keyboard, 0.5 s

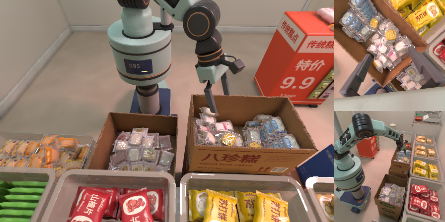R 157 386 367, 33 91 -25, -60 0 -80, 80. Camera 1338, -1 77 64, 100 1 0

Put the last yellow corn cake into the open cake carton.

esc
